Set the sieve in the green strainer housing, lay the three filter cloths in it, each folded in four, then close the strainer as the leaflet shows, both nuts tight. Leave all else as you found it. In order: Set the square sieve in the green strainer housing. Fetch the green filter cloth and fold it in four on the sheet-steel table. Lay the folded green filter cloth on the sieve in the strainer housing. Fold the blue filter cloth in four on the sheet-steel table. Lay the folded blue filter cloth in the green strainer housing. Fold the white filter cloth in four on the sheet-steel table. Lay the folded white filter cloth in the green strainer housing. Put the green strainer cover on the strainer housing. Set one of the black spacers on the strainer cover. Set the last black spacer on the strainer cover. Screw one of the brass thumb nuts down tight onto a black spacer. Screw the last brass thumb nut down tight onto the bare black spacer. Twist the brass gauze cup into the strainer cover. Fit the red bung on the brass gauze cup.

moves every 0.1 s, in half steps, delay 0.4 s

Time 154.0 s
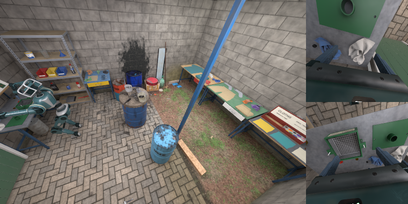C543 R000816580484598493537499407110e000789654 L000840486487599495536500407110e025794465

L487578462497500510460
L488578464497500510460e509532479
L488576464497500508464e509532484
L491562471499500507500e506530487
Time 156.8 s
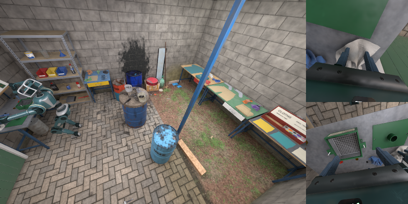C543 R000816580484598493537499407110e000789654 L000874473478597492536500407045e026811459

L497510499
L496510500
L496510500
L497510499
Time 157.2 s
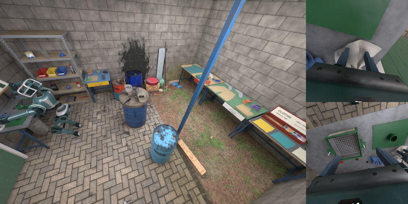C543 R000816580484598493537499407110e000789654 L000877472478597492536500407045e026812460

L499510498
hold
hold
hold
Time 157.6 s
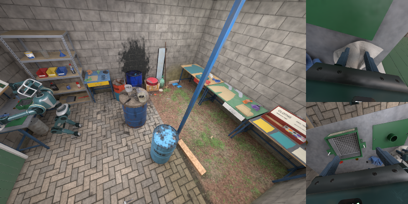C543 R000816580484598493537499407110e000789654 L000879472478597492536500407045e025814460

L500500500500500500497
hold
hold
L500500500500500500497
hold
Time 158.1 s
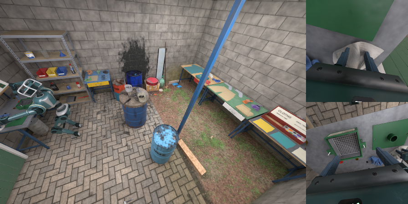C543 R000816580484598493537499407110e000789654 L000880472478597492536500407045e025814460

L500500500500500500497
hold
L500500500500500500497
hold
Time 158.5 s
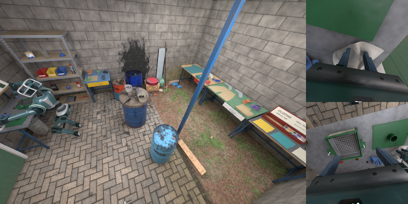C543 R000816580484598493537499407110e000789654 L000880472478597492536500407039e025814460

L500500500500500500497
hold
L500500500500500500497
hold
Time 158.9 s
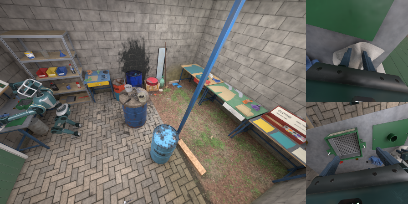C543 R000816580484598493537499407110e000789654 L000880472478597492536500407033e025814460

L500500500500500500497
hold
L500500500500500500497
hold
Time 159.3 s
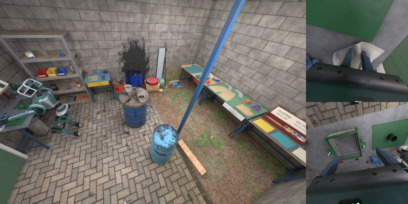C543 R000816580484598493537499407110e000789654 L000880472478597492536500407027e025814460

L500500500500500500497
hold
L500500500500500500497
hold
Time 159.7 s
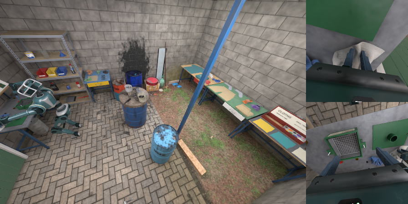C543 R000816580484598493537499407110e000789654 L000880472478597492536500407021e025814460

L500500500500500500497
hold
L500500500500500500497
hold
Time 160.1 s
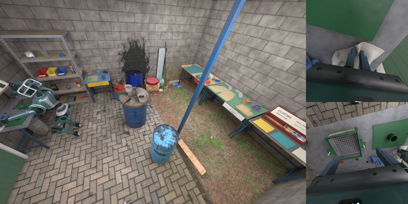C543 R000816580484598493537499407110e000789654 L000880472478597492536500407015e025814460

hold
hold
hold
hold
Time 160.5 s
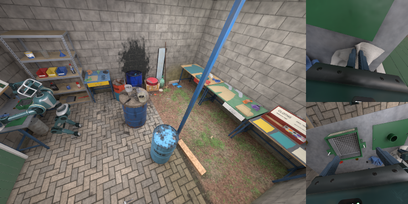C543 R000816580484598493537499407110e000789654 L000880472478597492536500407010e025814460

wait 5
R486512486499498503460
R470524469498498505460
R455538453499498507460
R445544443497496508460
R439548439495494509460
R439548439496494510460e479514459
R440548438496496510500e481512458
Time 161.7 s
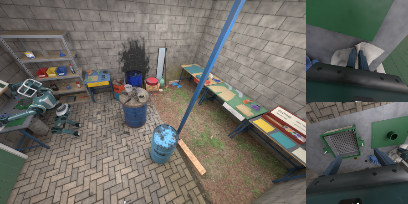C543 R000819576482598492538500407093e000790651 L000880472478597492536500407010e025814460

R440548438494496511500 L500500500
R439552440494496511500
R440554442496496510500
R442558446496496510500
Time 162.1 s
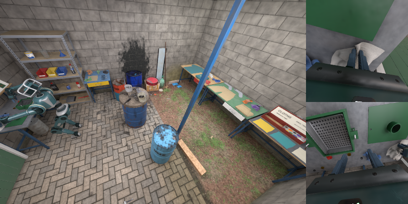C543 R000830562476596489541500409057e000793642 L000880472478597492536500407010e025814460

R440560449494496511500
R442562452494496511500
R445562453494496511500
R448558456496496510500
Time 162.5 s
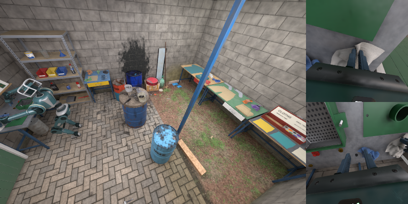C543 R000840551470594485543500410040e000798632 L000880472478597492536500407010e025814460

R453552463495496509500
R463540472496498506500
R475528480498498505500
R487514488497498503500
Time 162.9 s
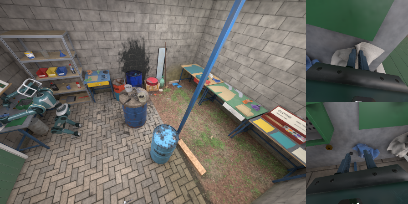C543 R000856539463591480547500411040e000806623 L000880472478597492536500407010e025814460

hold
hold
hold
hold
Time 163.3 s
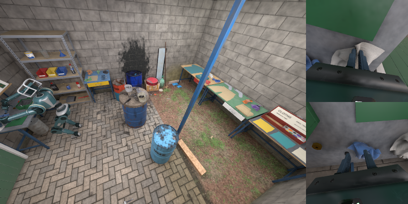C543 R000864533459589478548500413040e000811616 L000880472478597492536500407010e025814460

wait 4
R500502500
R497508499
R497510497
R496510495
R496510495
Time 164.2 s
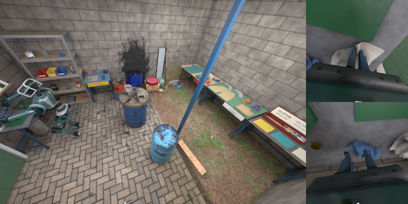C543 R000864533459588477548500413040e000812616 L000880472478597492536500407010e025814460

R497510497
R497510497
R494510496
R494510496
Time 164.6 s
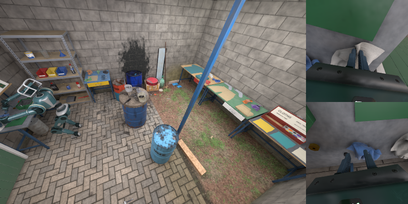C543 R000866532459588477548500413040e000813615 L000880472478597492536500407010e025814460

R497510497
R497510497
R497510497
R497510497
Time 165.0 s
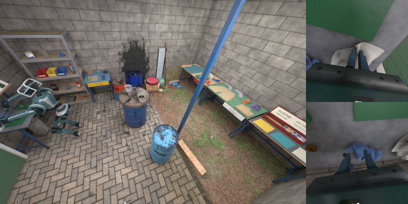C543 R000868531459588477548500413040e000814614 L000880472478597492536500407010e025814460

R497510497
R494508496
R494508496
R497510497
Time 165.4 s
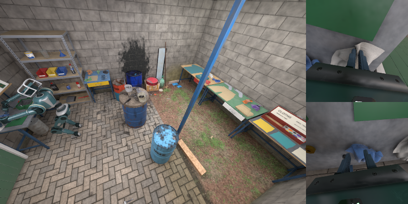C543 R000870531459588477548500413040e000815613 L000880472478597492536500407010e025814460

R497510497
R497510497
R497510497
R497510497
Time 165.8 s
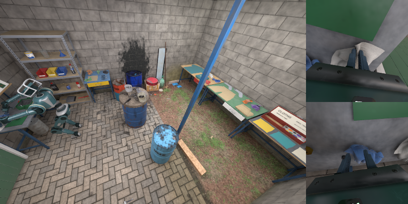C543 R000872530459588477549500413040e000816611 L000880472478597492536500407010e025814460

R494510496
R494510496
R497508497
R497508497
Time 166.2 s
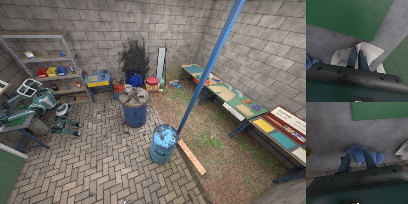C543 R000875529459588477548500413040e000817610 L000880472478597492536500407010e025814460

R497510497
R497510497
R497510497
R497508497
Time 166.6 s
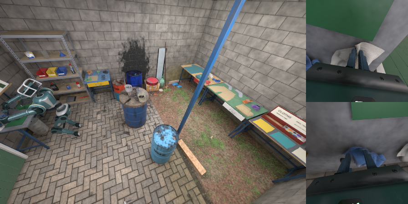C543 R000877528459588477549500413040e000819609 L000880472478597492536500407010e025814460

R497504497
hold
hold
hold
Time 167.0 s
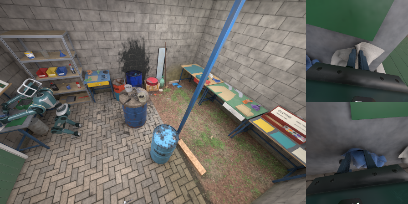C543 R000879528459588477548500413040e000820608 L000880472478597492536500407010e025814460

R509482505500500500540
R520460511500500500540
R530440516500496500540
R537434517499490503540
R541440516497480503540
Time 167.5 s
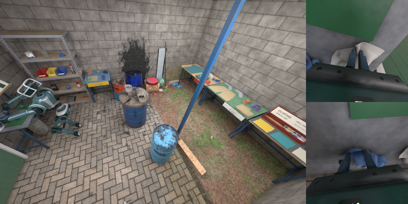C543 R000879527459588477549500413040e000820607 L000880472478597492536500407010e025814460

R542452513497474503539
R539460510497472503500
R536466509497470503500
R536468509497468503500
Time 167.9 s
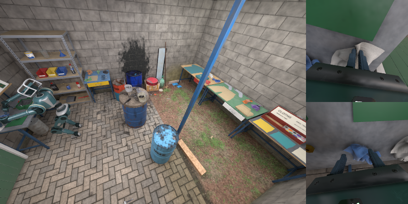C543 R000867530459588475552500414071e000814615 L000880472478597492536500407010e025814460

R536468509494470502500
R536470509494470502500
R535470507497470503500
R533470508497474503500
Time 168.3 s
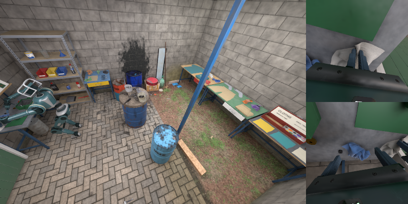C543 R000858533463586464569500427107e000810625 L000880472478597492536500407010e025814460

R529474508497476503500
R522480506497480503500
R515486505498488501500
R509492501500494500500
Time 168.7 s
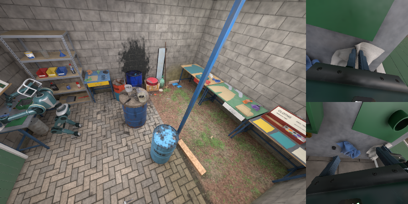C543 R000851535471584454584499446110e000809634 L000880472478597492536500407010e025814460

hold
hold
hold
hold
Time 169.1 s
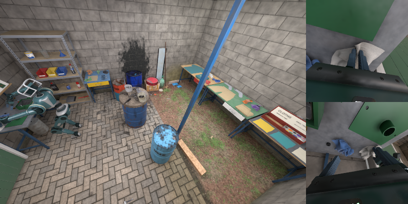C543 R000846537476582448591500458110e000809638 L000880472478597492536500407010e025814460

L500500500500500500495
L500500500500500500495
hold
hold
hold
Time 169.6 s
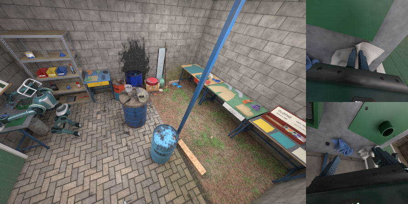C543 R000846537476582448591500459110e000809638 L000880472478597492536500407009e025814460

hold
hold
L500500500500500500533
hold
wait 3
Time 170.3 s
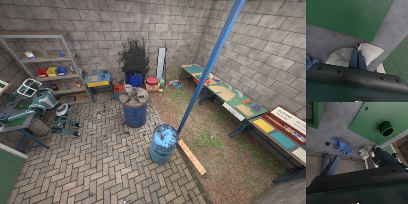C543 R000846537476582448591500459110e000809638 L000880472478597492536500407003e025814460

hold
hold
hold
R505498502501504497460 L505478502
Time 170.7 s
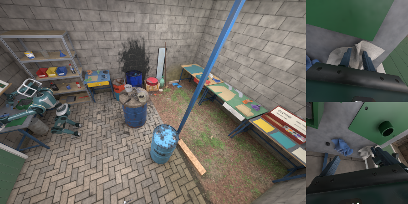C543 R000846537476582448591500459110e000809638 L000880472478597492536500407035e025814460

R510496503503508497460e501486497 L512452504
R514492503507510495460e501478491 L522428506
R519488503508512493462 L533418506
R520488503508514493500 L549420508500500496500
R520490503508514493500 L567430510501500493500e541458473
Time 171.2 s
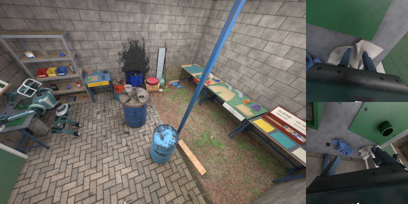C543 R000846537476583449590499457102e000808638 L000877472478597492536500407035e025813460

R521490504508514493500 L579442509503500492500e548460470
R521488504508514493500 L587452508503500490500
R520488503508514493500 L592458508504500490500
R519490503509514494500 L592458508504498490500
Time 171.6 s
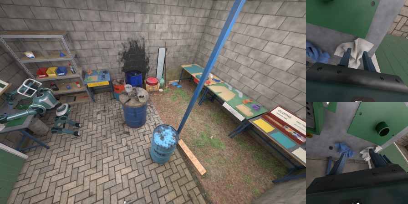C543 R000843537476586455586498450071e000804636 L000862474478597492536500407035e031805455

R519490503509514494500 L591458506503498490500
R521488504508514493500 L591460506503500490500
R521488504508514493500 L595468501504500490500e562488477
R520488503508514493500 L597474495503500490500
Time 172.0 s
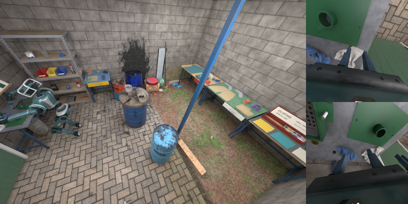C543 R000841538476590463580497440060e000800633 L000850476484599494536500407035e044798448

R519490503508514493500 L599482488501500493500
R519488503508514493500 L597490485501500493500
R521488504508514493500 L598492482501500493500
R521488504508514493500 L598492480502500495500
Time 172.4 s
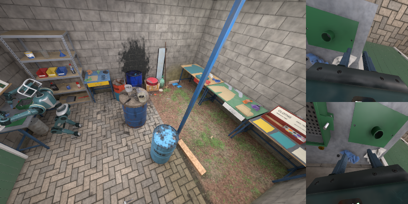C543 R000838539477593472572497431060e000797629 L000840478491600497536500407035e057795443

R520488503508514493500 L598492480502500495500
R520488503508514493500 L597494483501500493500
R519490503509514494500 L590494483501500493500
R517492504507512495500 L580494485502500495500
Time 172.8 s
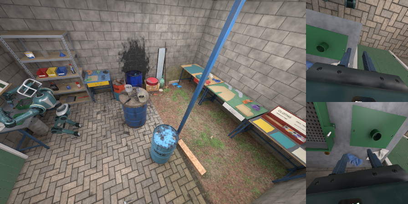C543 R000836540480596480564497423060e000793626 L011837475495600498536500407035e074798438

R514494503505508496500 L562494488502500495500
R510496503505506496500 L542496492
R504498500 L522500495
hold
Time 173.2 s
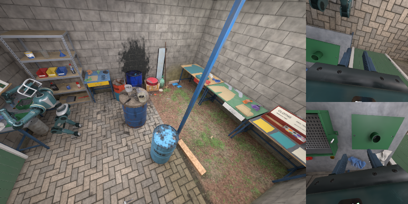C543 R000833541483598488555499416060e000790622 L032835471498600499536500407035e092805437

hold
hold
B499499499
B496497494
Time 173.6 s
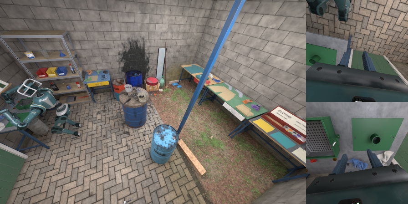C543 R000832541485598491552500414060e000789620 L040835470500600500536500407035e101810438

B492493488
L501498502 B487488482
B483484476
B479480470
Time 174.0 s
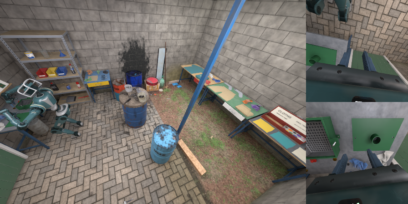C543 R000832542485598491552500414060e000789620 L039835470500600500536500407035e100810438

B475477465
B471475460
B469473456
B466470452
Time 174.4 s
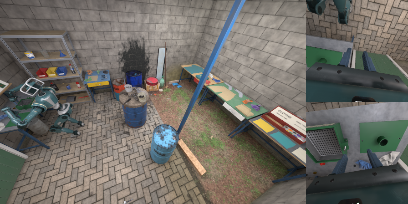C543 R000832556484598492546500411060e000789632 L037835480500600500530500405035e097810443

B464468449
B462467447
B460466445
B460465444
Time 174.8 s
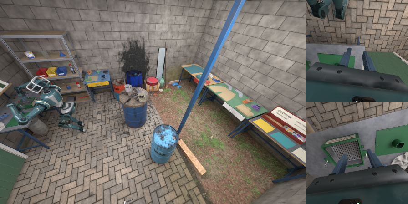C543 R000832586484598494534500406060e000789658 L034835501500600500517500402035e089810456

B460465444
B460465444
B460466445
B462467447
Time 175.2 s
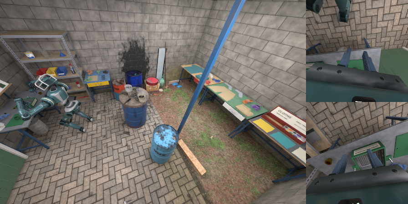C543 R000832622483598497518500402060e017789690 L034835528500600500501500400035e081810474

B464468450
B466470452
B469473456
B472475460
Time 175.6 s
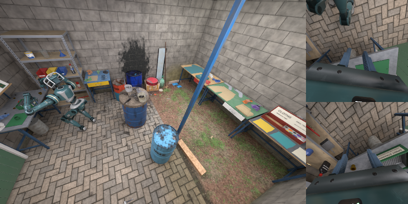C543 R009832657483598500501500400060e050789719 L039835556500600500483500401035e076810495

B475478465
B479481470
B483484476
R497500499 B488488482
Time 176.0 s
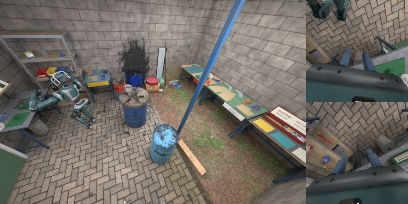C543 R032832682483598502487500401060e082789738 L047835578500600500469500405035e074810513

B492492488
B496496494
B499498497
B502497495
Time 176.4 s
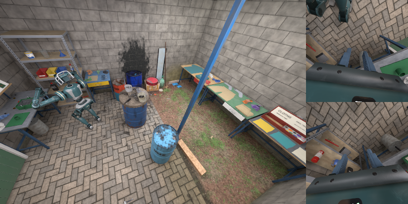C543 R048832696483598504478500402060e104789748 L053835591500600500461500408035e075810525

B503493491
B504489486
B506485481
B508481477
